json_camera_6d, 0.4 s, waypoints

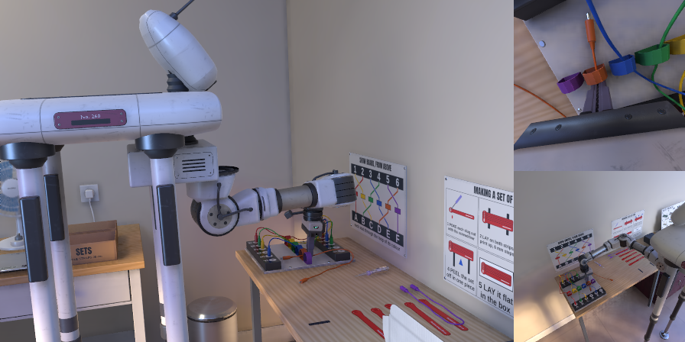R 186 288 1824, -6 99 15, -14 -16 98, 2. Base. Camera 608, -5 -99 -16
{"arm": {"position": [0.186, 0.288, 1.824], "rotation": [-0.988, -0.037, -0.147, -0.140, -0.156, 0.978], "gripper": 0.002}, "base": [0.000, 0.000, 0.000]}

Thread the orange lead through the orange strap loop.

{"arm": {"position": [0.186, 0.288, 1.824], "rotation": [-0.988, -0.038, -0.148, -0.140, -0.157, 0.978], "gripper": 0.020}, "base": [0.000, 0.000, 0.000]}
